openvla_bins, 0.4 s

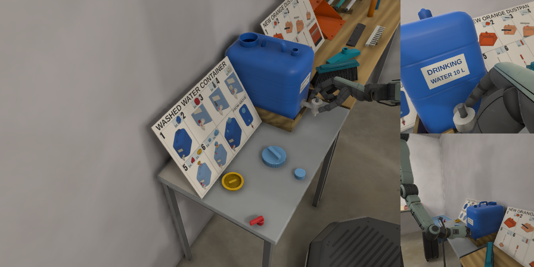R 448 -120 1237, -76 54 37, -29 -78 55, 30, tips 19 22 149, 19 90 150, 8 52 90, -14 48 80. Camera 935, -10 -69 -71

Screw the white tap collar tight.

128 128 128 122 99 98 47 128 133 128 128 124 128 128 128 128 128 128 128
